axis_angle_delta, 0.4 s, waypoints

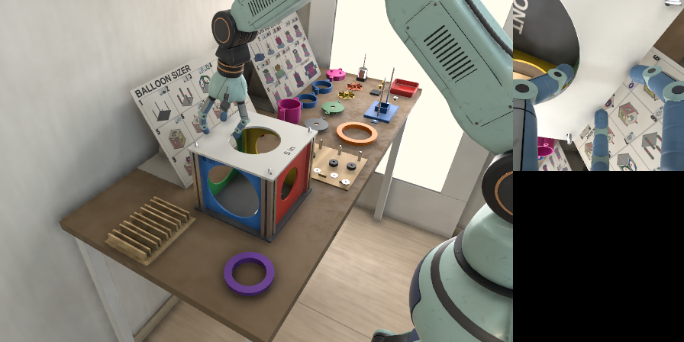R 598 -109 205, 17 1 -98, 98 0 17, 68, tips 0 -39 150, 36 26 150, -35 25 150. Base. Camera 101 562 690, 41 -68 -60, -86 -51 0

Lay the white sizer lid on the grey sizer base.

position: -0.2 0.0 -0.1; rotation: 0.17 0.98 -0.04 0.3; gripper: 14.2; thumb: 0.0 -4.3 -0.4; index: 3.5 1.5 -0.3; middle: -3.6 1.6 -0.3
base: 0.0 0.0 0.0
